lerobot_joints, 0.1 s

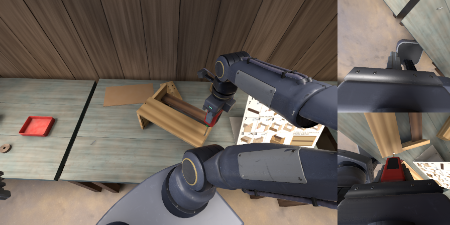R joints 18 -27 -13 130 -25 69 -30, 180 -366 340, -1 0 -100, 14 -99 -1, 42. L joints 3 12 -10 112 -22 53 0, 386 322 283, 1 0 -100, 0 -100 0, 0. Torso joints 591. Base. Head -38 56. Camera 27 -42 832, 44 -34 -83, -61 -79 0
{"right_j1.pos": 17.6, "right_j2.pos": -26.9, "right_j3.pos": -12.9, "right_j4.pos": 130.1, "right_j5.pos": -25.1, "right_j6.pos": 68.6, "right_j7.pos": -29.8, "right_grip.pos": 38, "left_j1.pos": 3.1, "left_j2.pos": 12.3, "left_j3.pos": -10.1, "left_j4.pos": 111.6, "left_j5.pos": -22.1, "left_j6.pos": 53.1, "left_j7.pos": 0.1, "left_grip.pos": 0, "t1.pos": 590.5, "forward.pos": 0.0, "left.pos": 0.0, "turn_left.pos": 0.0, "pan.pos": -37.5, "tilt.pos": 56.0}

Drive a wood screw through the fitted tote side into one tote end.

{"right_j1.pos": 17.9, "right_j2.pos": -26.6, "right_j3.pos": -13.4, "right_j4.pos": 131.3, "right_j5.pos": -25.8, "right_j6.pos": 66.6, "right_j7.pos": -29.2, "right_grip.pos": 29, "left_j1.pos": 3.0, "left_j2.pos": 12.2, "left_j3.pos": -10.0, "left_j4.pos": 111.5, "left_j5.pos": -22.1, "left_j6.pos": 53.3, "left_j7.pos": 0.1, "left_grip.pos": 0, "t1.pos": 589.9, "forward.pos": -0.1, "left.pos": 0.1, "turn_left.pos": 0.0, "pan.pos": -37.4, "tilt.pos": 56.0}
